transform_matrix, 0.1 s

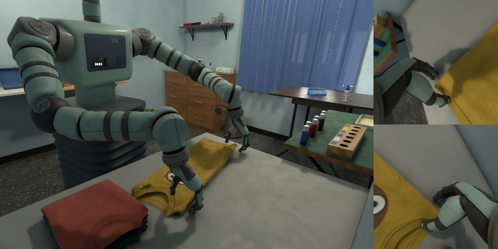R 578 -203 30, -34 0 -94, 94 0 -34, 51, tips 13 7 104, 18 71 105, 4 71 105. L 572 180 30, -34 0 -94, -94 -1 34, 51, tips 13 -7 105, 18 -71 105, 3 -71 106. Base. Camera 827 -577 398, -50 79 -34, 84 54 0
right matrix: 0.004 0.940 -0.340 0.578 1.000 -0.003 0.003 -0.203 0.002 -0.340 -0.940 0.030; gripper: 0.051; thumb: 0.013 0.007 0.104; index: 0.018 0.071 0.105; middle: 0.004 0.071 0.105
left matrix: 0.008 -0.942 -0.336 0.572 -1.000 -0.008 -0.003 0.180 0.000 0.336 -0.942 0.030; gripper: 0.051; thumb: 0.013 -0.007 0.105; index: 0.018 -0.071 0.105; middle: 0.003 -0.071 0.106
base: 0.000 0.000 0.000

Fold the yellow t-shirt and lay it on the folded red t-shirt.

right matrix: 0.004 0.947 -0.322 0.580 1.000 -0.003 0.003 -0.204 0.002 -0.322 -0.947 0.039; index: 0.018 0.072 0.105
left matrix: 0.006 -0.947 -0.320 0.574 -1.000 -0.006 -0.002 0.179 0.000 0.320 -0.947 0.039; thumb: 0.013 -0.007 0.104; middle: 0.003 -0.072 0.105
